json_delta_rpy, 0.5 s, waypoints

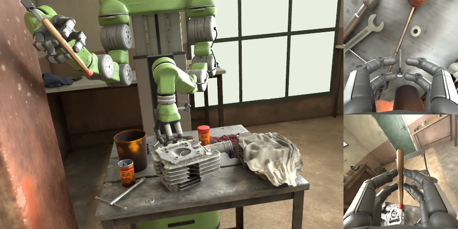R 734 -256 395, 87 42 -26, 25 -83 -50, 7, tips 18 -12 146, 18 11 146, -18 11 145, -18 -12 145. L 494 -41 31, 2 -5 -100, 94 34 0, 16, tips 18 16 131, 18 -16 131, -18 -15 131, -18 15 131. Base. Camera 1329 -97 398, -95 9 -29, 12 99 -9

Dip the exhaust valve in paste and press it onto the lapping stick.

{"right": {"position": {"x": 0.0, "y": 0.2, "z": 0.3}, "rotation": {"roll": -0.1, "pitch": 0.0, "yaw": 0.0}, "grip": 0.00, "thumb": {"thumb_x": -0.3, "thumb_y": 24.2, "thumb_z": -13.1}, "index": {"index_x": 0.0, "index_y": -36.0, "index_z": -23.0}, "middle": {"middle_x": 0.0, "middle_y": -33.8, "middle_z": -21.6}, "ring": {"ring_x": 1.0, "ring_y": 37.1, "ring_z": -23.9}}, "left": {"position": {"x": 0.4, "y": -0.9, "z": -32.0}, "rotation": {"roll": 0.0, "pitch": -0.1, "yaw": 0.5}, "grip": 0.13, "thumb": {"thumb_x": 0.0, "thumb_y": 0.6, "thumb_z": 0.1}, "index": {"index_x": 0.0, "index_y": 0.0, "index_z": -0.5}, "middle": {"middle_x": 0.0, "middle_y": 0.3, "middle_z": 0.4}, "ring": {"ring_x": 0.0, "ring_y": 0.2, "ring_z": -0.1}}}
